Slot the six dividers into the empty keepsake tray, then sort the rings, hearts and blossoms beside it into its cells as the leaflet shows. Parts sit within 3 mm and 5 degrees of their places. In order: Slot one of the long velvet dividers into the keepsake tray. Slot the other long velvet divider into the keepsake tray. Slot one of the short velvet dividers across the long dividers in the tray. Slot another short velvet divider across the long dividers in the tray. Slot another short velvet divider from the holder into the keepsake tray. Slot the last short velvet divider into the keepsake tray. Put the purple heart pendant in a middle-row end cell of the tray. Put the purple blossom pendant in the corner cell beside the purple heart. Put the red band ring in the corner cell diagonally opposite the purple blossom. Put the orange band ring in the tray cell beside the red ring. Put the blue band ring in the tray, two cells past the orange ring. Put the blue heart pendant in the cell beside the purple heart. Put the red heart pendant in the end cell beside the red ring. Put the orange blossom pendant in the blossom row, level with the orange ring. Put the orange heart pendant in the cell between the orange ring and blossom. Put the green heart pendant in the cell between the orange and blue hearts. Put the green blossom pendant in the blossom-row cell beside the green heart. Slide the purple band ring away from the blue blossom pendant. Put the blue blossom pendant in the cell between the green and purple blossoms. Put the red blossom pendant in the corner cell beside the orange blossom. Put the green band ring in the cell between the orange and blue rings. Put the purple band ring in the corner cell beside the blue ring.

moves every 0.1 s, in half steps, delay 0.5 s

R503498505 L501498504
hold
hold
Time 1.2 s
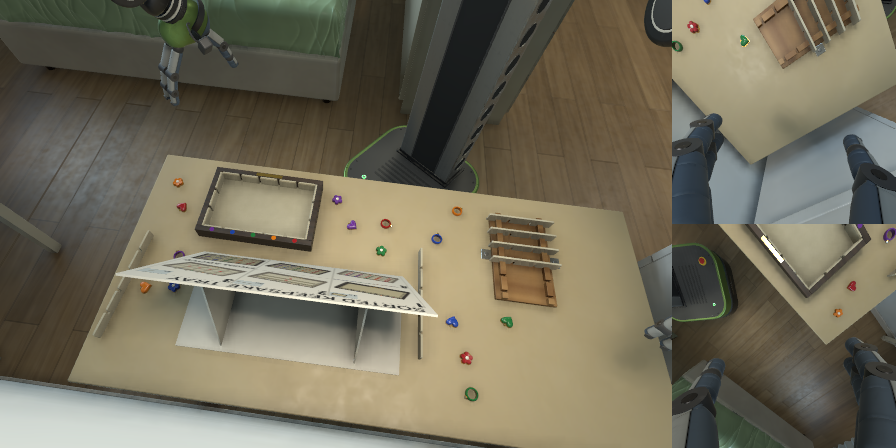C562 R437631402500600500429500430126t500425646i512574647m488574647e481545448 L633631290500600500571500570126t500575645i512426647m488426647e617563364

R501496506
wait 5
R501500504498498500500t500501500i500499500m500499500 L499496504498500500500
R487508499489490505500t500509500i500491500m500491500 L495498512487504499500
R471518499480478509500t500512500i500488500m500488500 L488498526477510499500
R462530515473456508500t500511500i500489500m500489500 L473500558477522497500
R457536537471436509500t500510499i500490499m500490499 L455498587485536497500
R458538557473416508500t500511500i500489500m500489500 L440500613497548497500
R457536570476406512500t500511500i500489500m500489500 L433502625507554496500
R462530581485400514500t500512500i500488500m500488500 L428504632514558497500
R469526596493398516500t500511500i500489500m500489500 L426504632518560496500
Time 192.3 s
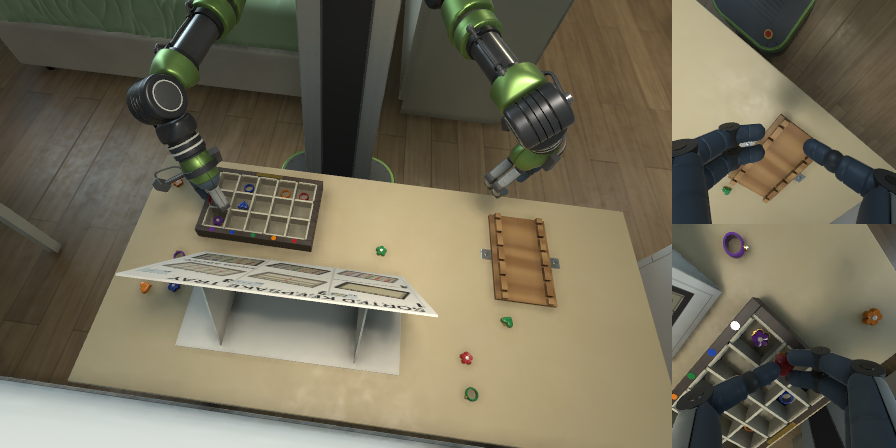C562 R440670356498600502433497574006t500487630i512512631m488511631e455596448 L594656359500600500590500545036t500527630i512474631m488474631e558596435

R533498500500392500500
R533498498500390500500
R533498500502390500500
R533498500502390500500
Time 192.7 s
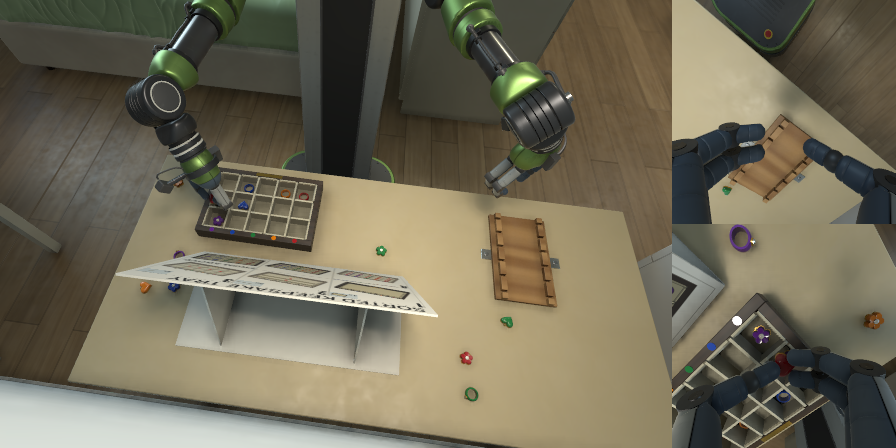C562 R441670356498600502424497565006t500487630i512512631m488511631e455596447 L594656359500600500590500545036t500527630i512474631m488474631e558596435

R533498500502392500500
R533498500496392501500
R533498500488394503500
R533500502481394505500
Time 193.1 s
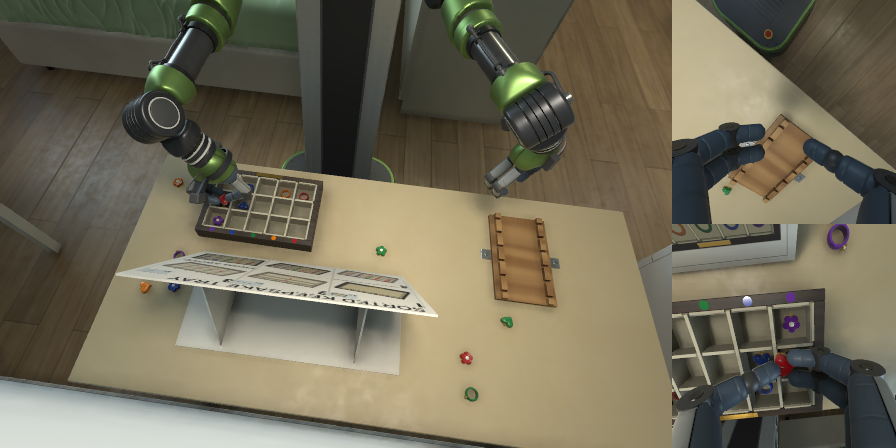C562 R447671355497600499400497504006t500487630i512512631m488511631e452597439 L594656359500600500590500545036t500527630i512474631m488474631e558596435

R531500503475396508500
R532500505478396509500
R532498505482396510500
R533498500489394513500
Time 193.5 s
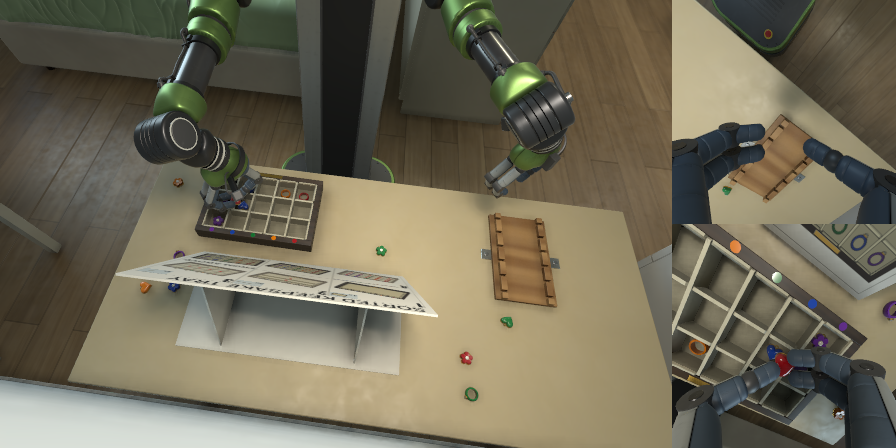C562 R452670355497600496419495441006t500487630i512512631m488511631e451597431 L594656359500600500590500545036t500527630i512474631m488474631e558596435

R533498498493394514500
R533500498499394515500
R533500498506396515500
R533498498514396517500
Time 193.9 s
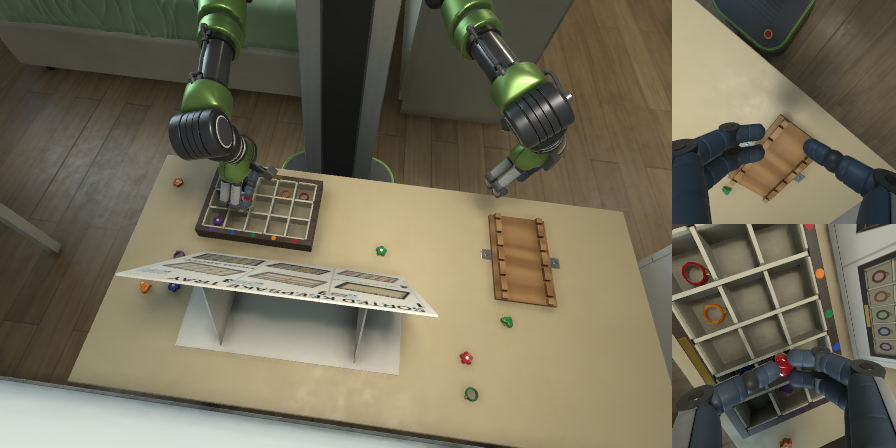C562 R458671355500598481471482406006t500487630i512512631m488511631e451597433 L594656359500600500590500545036t500527630i512474631m488474631e558596435

R532498497521396518500
R533498498522396515500
R532498497521396511500
R533498498512394509500
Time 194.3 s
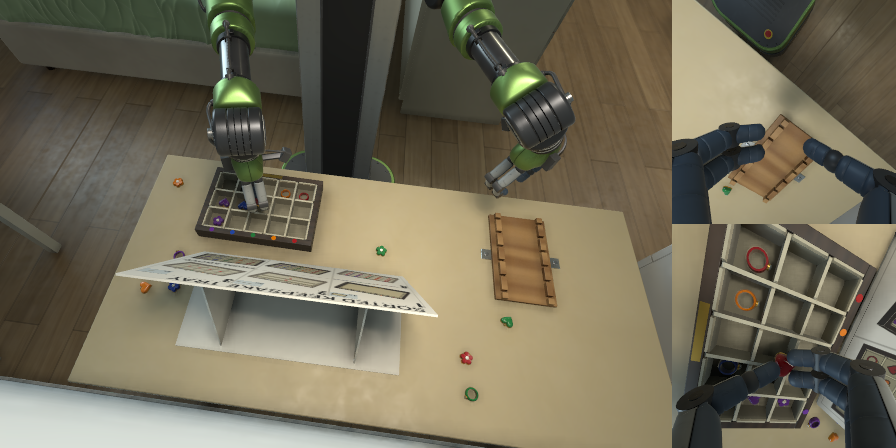C562 R464670354505598479536479409006t500487630i512512631m488511631e452597434 L594656359500600500590500545036t500527630i512474631m488474631e558596435

R533498500505392505500
R531500503500390502500
R531500503500390500500
R531500501500390500500
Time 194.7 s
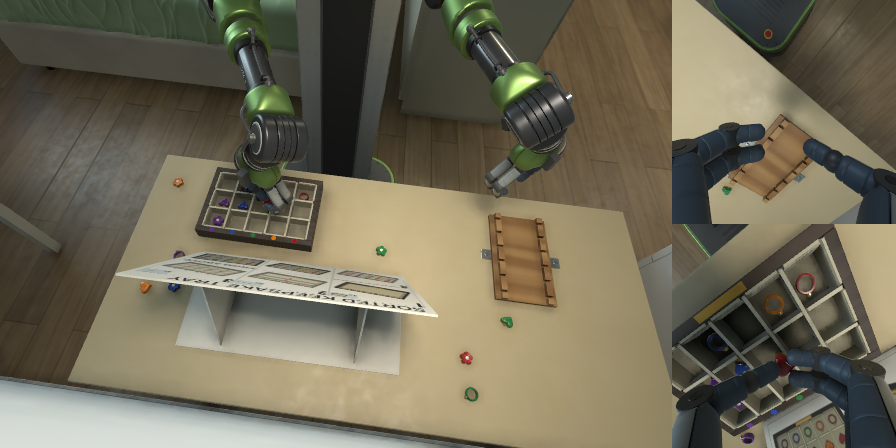C562 R470670354504600494585493448006t500487630i512512631m488511631e454596428 L594656359500600500590500545036t500527630i512474631m488474631e558596435

R533498498500392498500
R533500498500392498500
R531500501500392498500
R529502501498398499500
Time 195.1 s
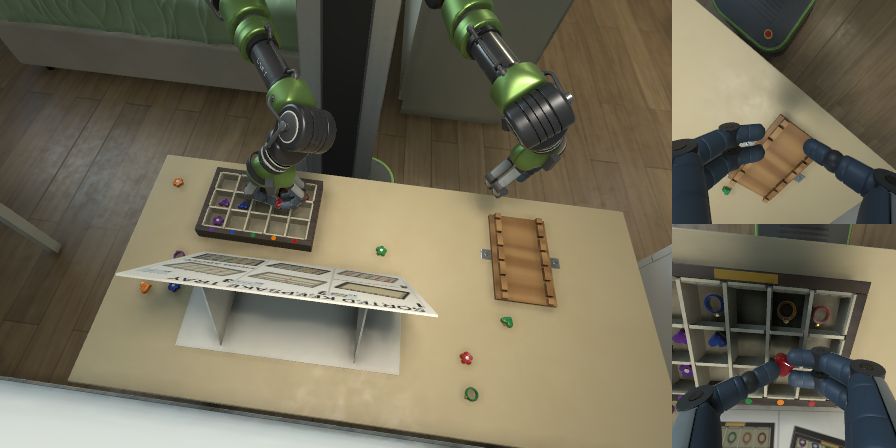C562 R476670353502600501599498513006t500487630i512512631m488511631e454597430 L594656359500600500590500545036t500527630i512474631m488474631e558596435

R527504502498408499500
R523512501498428499500
R515516501500448498500
R508514500500470498500
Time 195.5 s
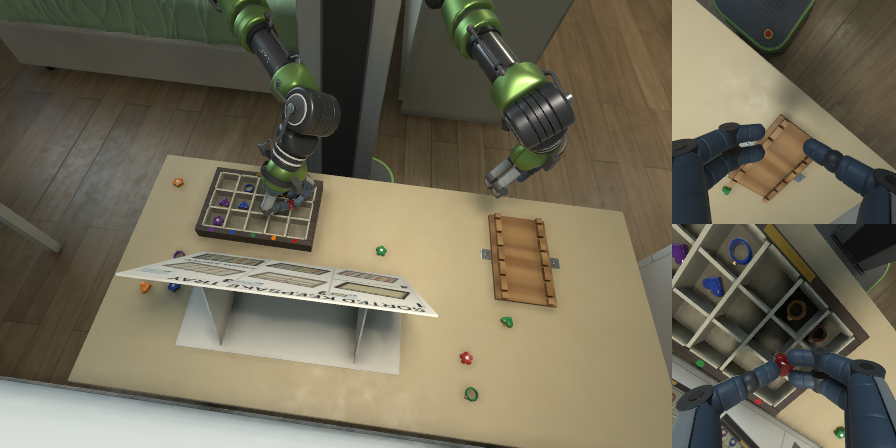C562 R482671353502600503569497572006t500487630i512512631m488511631e451597436 L594656359500600500590500545036t500527630i512474631m488474631e558596435

hold
hold
hold
hold
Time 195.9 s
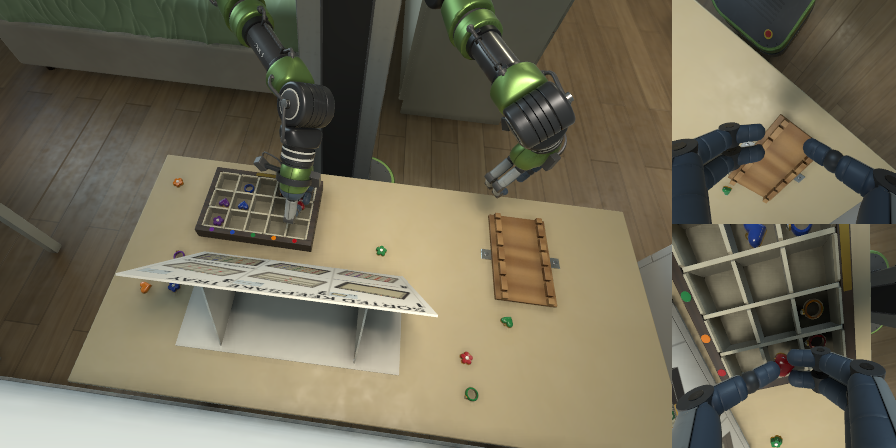C562 R486672353500600503523497597006t500487630i512512631m488511631e448597441 L594656359500600500590500545036t500527630i512474631m488474631e558596435

hold
hold
R499508502
R499514502500498500500
R498512500
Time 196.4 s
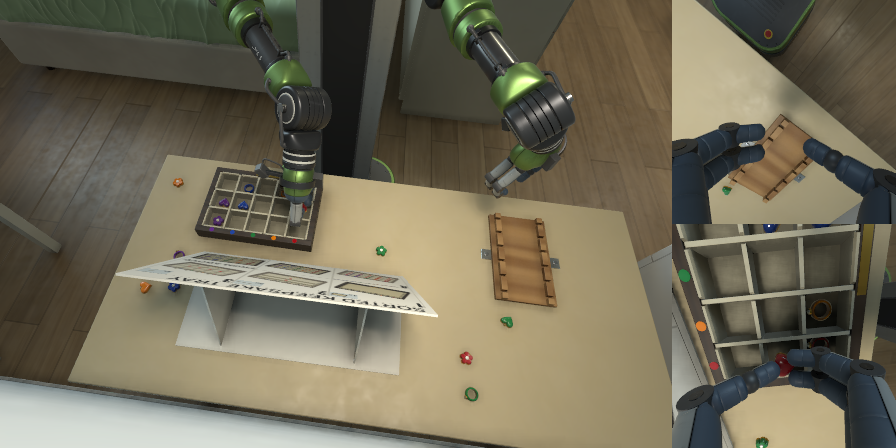C562 R487673353500600503514497599006t500487630i512512631m488511631e448596441 L594656359500600500590500545036t500527630i512474631m488474631e558596435

R498506500
hold
hold
hold
Rt500502499i500498499m500499500
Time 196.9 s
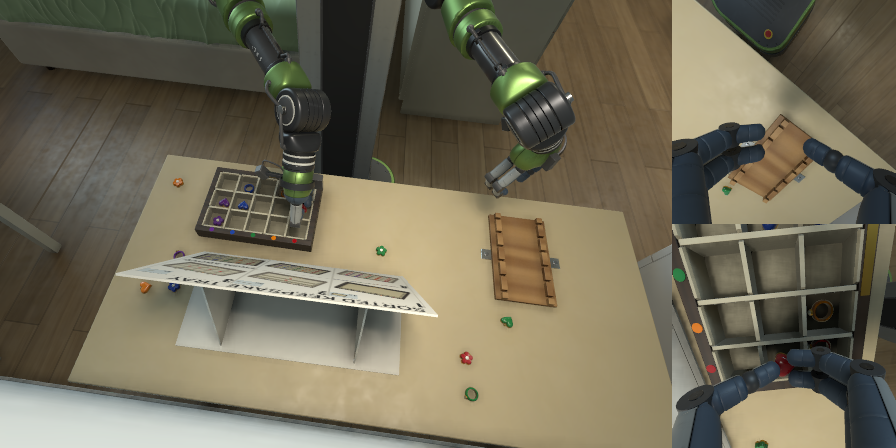C562 R487675353500600503513497599006t500487630i512512631m488511631e448596441 L594656359500600500590500545036t500527630i512474631m488474631e558596435

Rt500501500i500499500m500499500
Rt500498500i500502500m500502500
Rt500497500i500503500m500503500
Rt500495500i500505500m500505500
Rt500488500i500512500m500512500
Rt500489500m500512500
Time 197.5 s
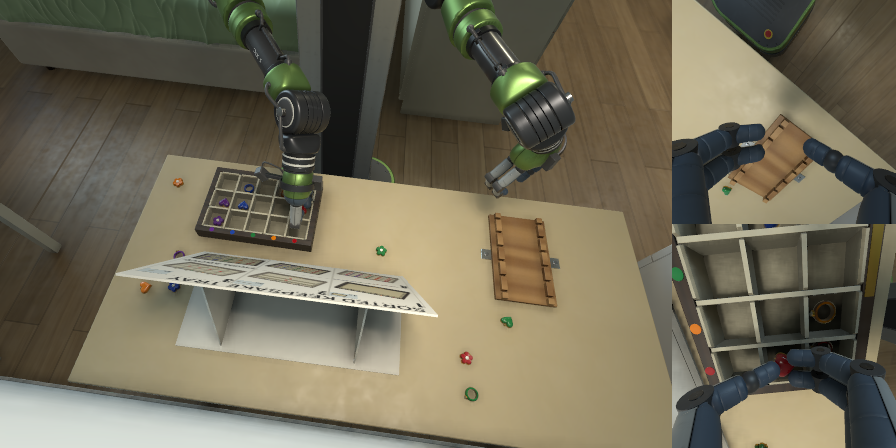C562 R487676352500600503513497599006t500487630i512512631m488511631e448596441 L594656359500600500590500545036t500527630i512474631m488474631e558596435

Rt500491500
Rt500493501m500504500
Rt500494501
R493494504502504500500t500495501
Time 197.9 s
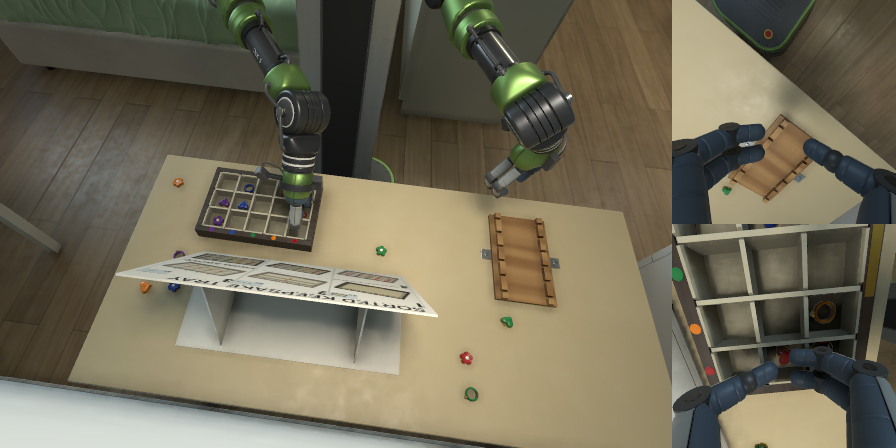C562 R487676352500600503513497599012t500485630i512514631m488514631e448596441 L594656359500600500590500545036t500527630i512474631m488474631e558596435

R481482507500512500500t500498501
R458474514500528500500t500501500
R427476523498546500500t500502500
R397486533500566500500
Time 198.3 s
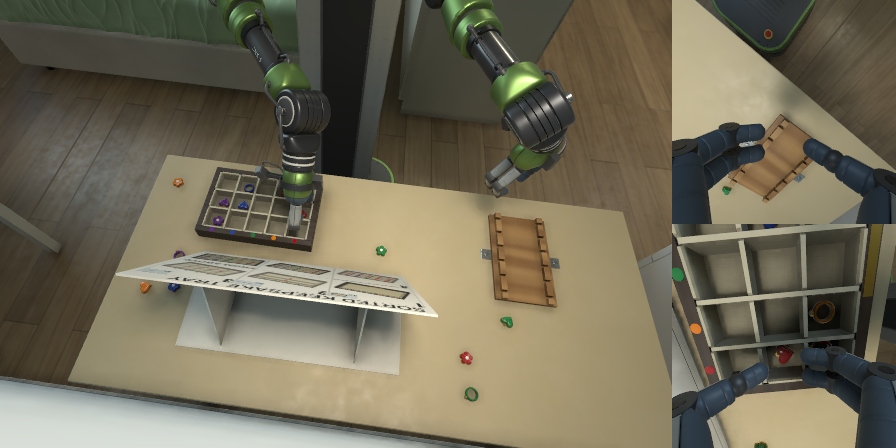C562 R487675353500600503513497599031t500476629i512524631m488525631e448596441 L594656359500600500590500545036t500527630i512474631m488474631e558596435

R373492538498580500500
R362498541499588502500t500501500
R356500542499592504500
R356500542499594504500
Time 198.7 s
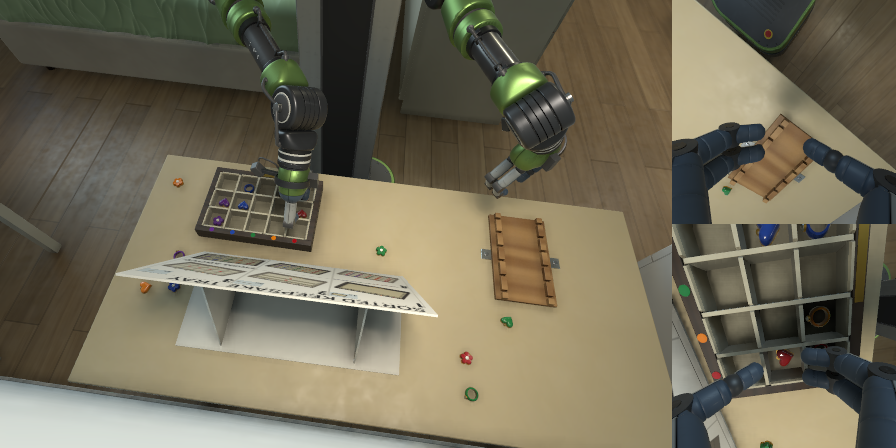C562 R484673353501600503520497598036t500472630i512525631m488525631e447596443 L594656359500600500590500545036t500527630i512474631m488474631e558596435

R356500542501594504500
R356500542501592504500
R358502542501592504500
R366508540501586504500
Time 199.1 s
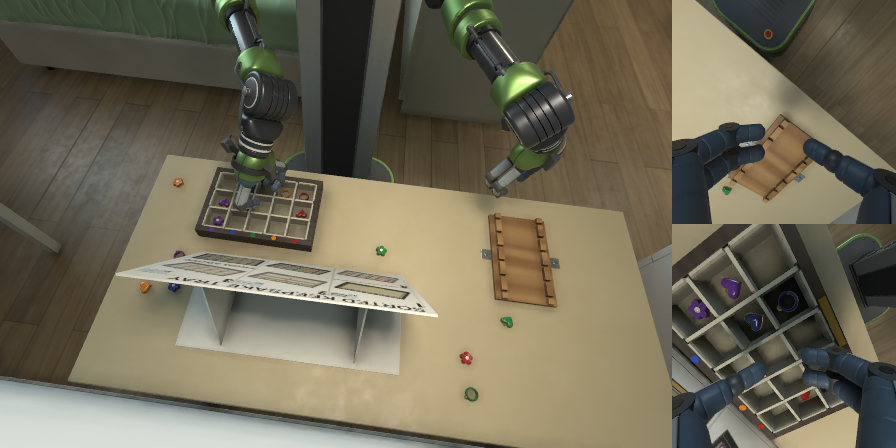C562 R463671359502600502561497580034t500473630i512525631m488525631e446595452 L594656359500600500590500545036t500527630i512474631m488474631e558596435

R381520536501576504500
R412530527501558504500
R446538515501536504500
R475532508
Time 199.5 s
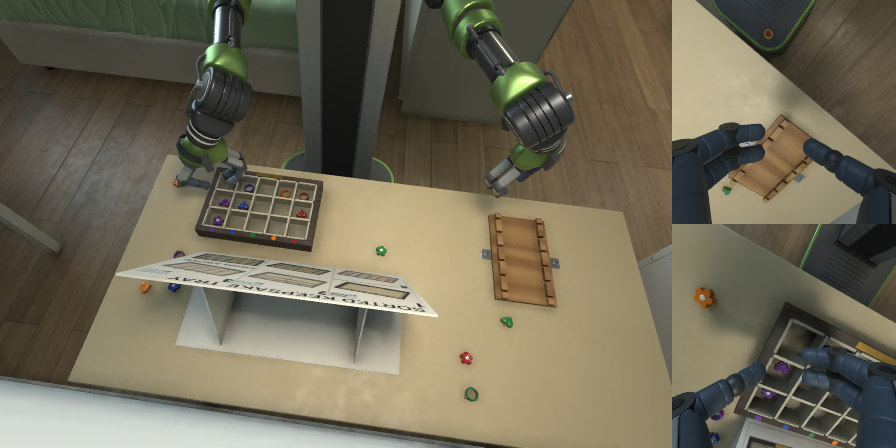C562 R438671367502600501594498534033t500474630i512525631m488525631e451594456 L594656359500600500590500545036t500527630i512474631m488474631e558596435

R490520502
hold
R500502502
hold
